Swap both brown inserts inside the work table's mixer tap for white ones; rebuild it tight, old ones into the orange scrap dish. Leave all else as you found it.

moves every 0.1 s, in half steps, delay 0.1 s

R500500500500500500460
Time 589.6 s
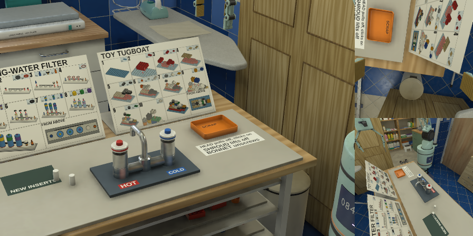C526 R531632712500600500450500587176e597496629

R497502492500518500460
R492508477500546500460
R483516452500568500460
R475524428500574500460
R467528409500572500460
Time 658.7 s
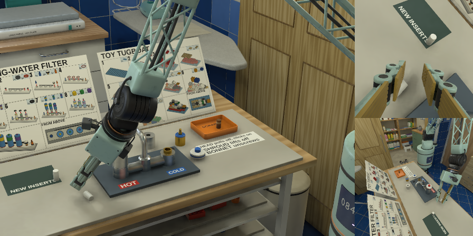C526 R433703561448579532531482593036e527530542

R516504483507530526500
R516506483507530526500
R515504484507530526500
R516504483507530526500
R516504483507530526500
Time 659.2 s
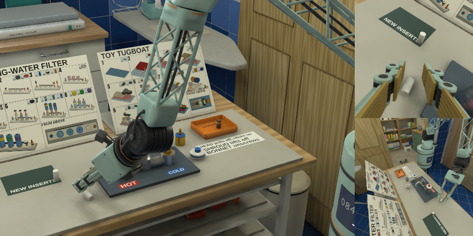C526 R437704557442565549557490581036e524539526

R516504483507530526500
R515504484509530527500
R513512488507524520500
R507526492504514510500
R503532499
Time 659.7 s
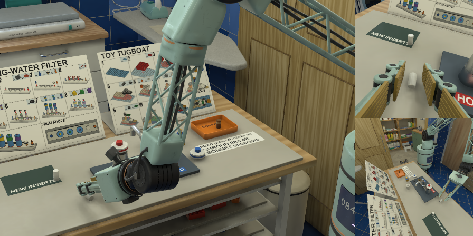C526 R440705553443551565575500566036e521551512

R500530500
R500520500
hold
R500502500
R502500501500500500464
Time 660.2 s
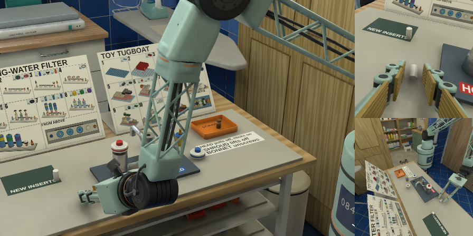C526 R440711553444550566576500565036e519555510

hold
hold
hold
hold
hold
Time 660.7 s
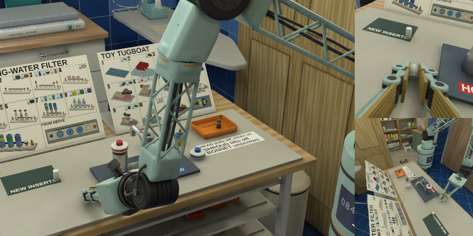C526 R440711553444550566576500565015e519555510

hold
hold
R498486499
R497472501499498497500
R499468504489494489500
R500474506478488480500
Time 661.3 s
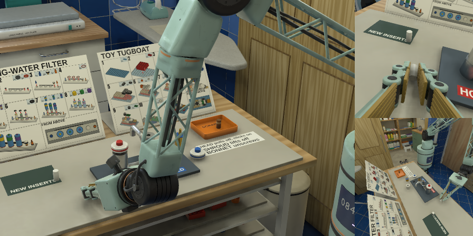C526 R440706553444552564575499566015e521550513

R499480508472484474500
R497482507471482471500
R495484507471484471500
R495484507471484471500
R495486507474484472500
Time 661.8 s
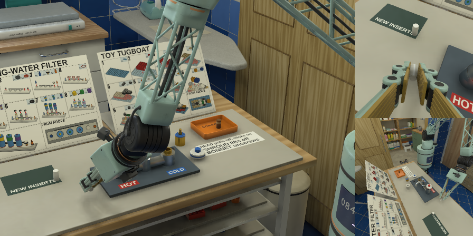C526 R440702555450574545567499575015e528534528

R495488507477486476500
R496492505480488479500
R495494502484490481500
R495496502487490484500
R495496502489492485500
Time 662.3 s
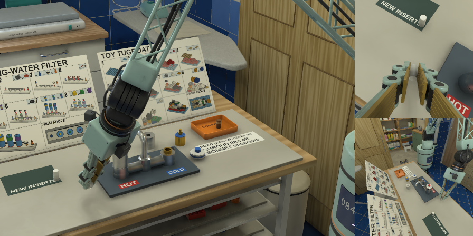C526 R438700556463589527557499582015e532525545

R497496503490492487500
R497496503491492486500
R497498503491492486500
R497498503489492485500
R497500503489492485500
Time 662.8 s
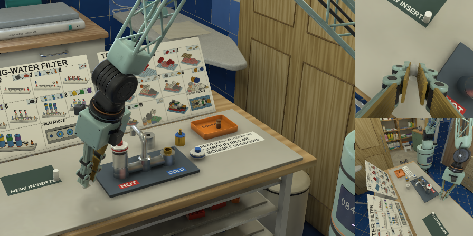C526 R437699557473595517552499586015e531525551

R495500502488490482500
R495500502487488478500
R495502502486488475500
R493504501485486473500
R493508501482484469500
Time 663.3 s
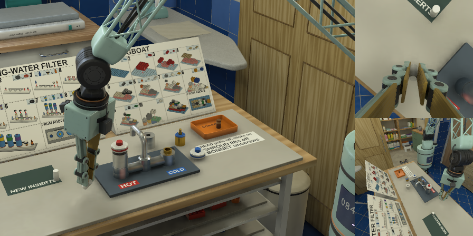C526 R436699557491599505543499590015e525530558

R490508503484484465500
R492510503484484465500
R493512501486484464500
R493516501488484465500
R493518501489484463500
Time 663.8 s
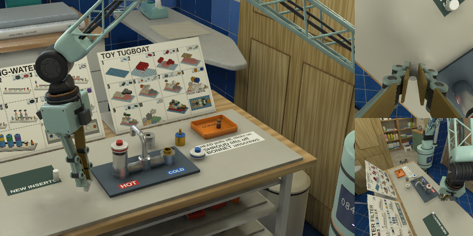C526 R434701557521598493529500596015e511549564

R493520501491484464500
R493520501491484464500
R496520500494484465500
R499524502497490475500
R501526503
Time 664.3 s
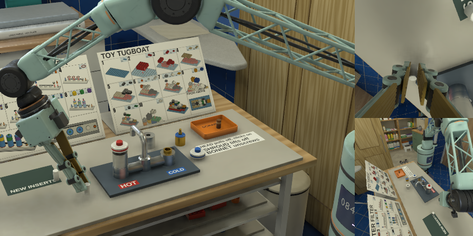C526 R432705557548587491516501599015e497578565

R501522503
R501518503
hold
hold
R499504502502500501520
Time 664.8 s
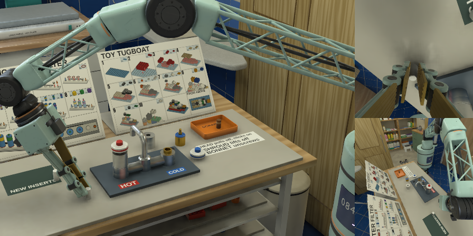C526 R432708557549587491517500599015e496581565

hold
hold
R502502501
hold
R500500500
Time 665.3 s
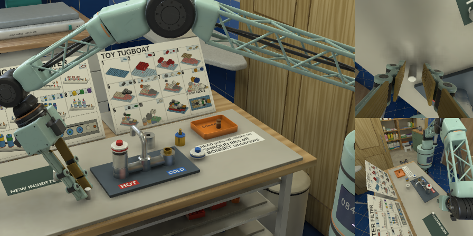C526 R432709557549587492517500599036e496581565

hold
R503494499502500512500
R509488499505500526500
R513478499505500536500
R512482498506500539500
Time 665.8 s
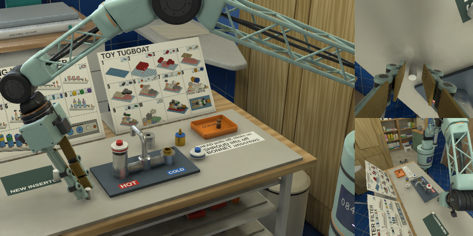C526 R434707557537593494517500599035e502566564

R512482498506500539500
R512480496507500537500
R512478498507500537500
R512482498507500537500
R510486497505500526500
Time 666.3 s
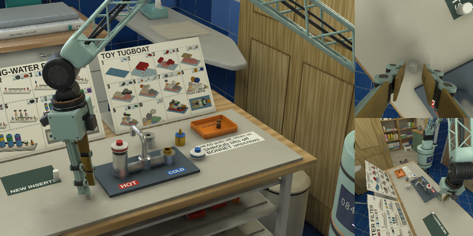C526 R437703557505600499517501599035e519538561

R503492499504500512500
hold
hold
R501510498
R499522497
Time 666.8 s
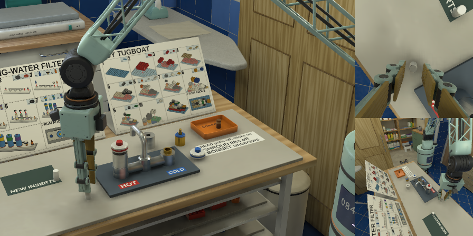C526 R437703557499600500517500599036e521535560

R499528497
R499522497
R501510498
hold
hold
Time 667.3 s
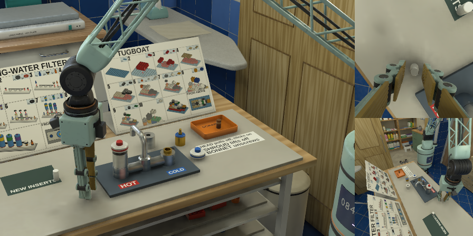C526 R437707556500600500517500599035e519538560

R500500500500500500464
hold
hold
hold
hold
hold
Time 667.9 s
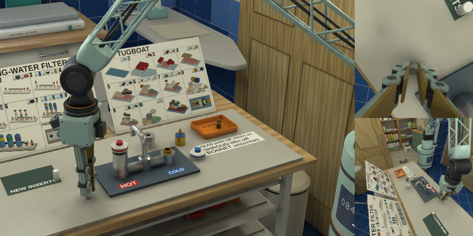C526 R437707556500600500517500599016e519538560

hold
hold
R500486500
R500470500500498500500
R501440503500492500500
R505418504500486500500
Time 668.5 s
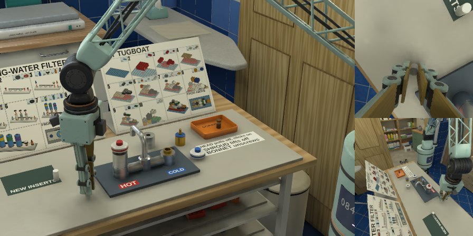C526 R437703556499600500516500599015e522534560

R512400509499484497500
R517396516499484497500
R528400526499484497500
R545410538501482498500
R561432552501482498500
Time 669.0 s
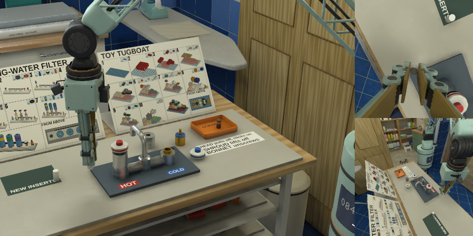C526 R442678560499600500501500600015e537518563

R574456562501484496500
R582478570500484496500
R587490574501484496500
R586498575501482496500
R587498574501482496500
